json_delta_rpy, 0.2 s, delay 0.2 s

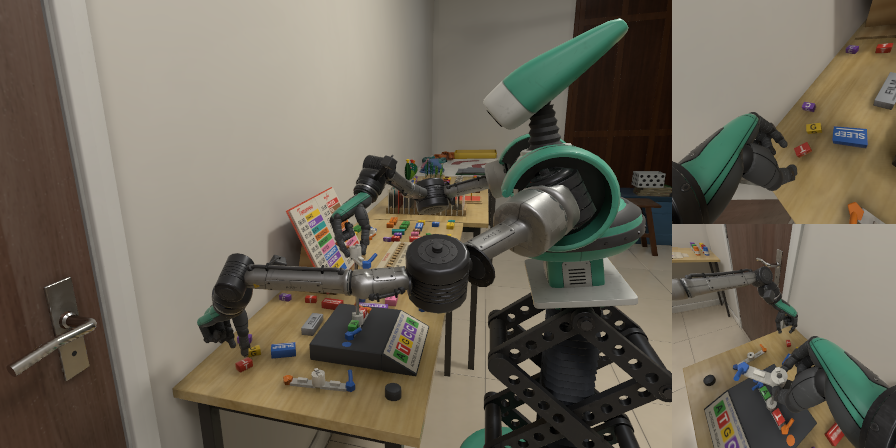R 451 201 220, -26 37 -89, 81 59 1, 11, tips 15 29 124, 16 64 125, 7 45 63, -10 43 56, -22 42 51. L 641 403 69, -8 -15 -98, -89 45 1, 17, tips 15 -24 124, 15 -70 125, 6 -43 74, -10 -40 66, -21 -39 60. Base. Camera 183 1073 519, 32 -91 -25, -95 -32 -4

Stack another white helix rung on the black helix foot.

{"right": {"position": {"x": 0.4, "y": -0.3, "z": -25.7}, "rotation": {"roll": -0.2, "pitch": 0.1, "yaw": -0.2}, "grip": 0.00}}
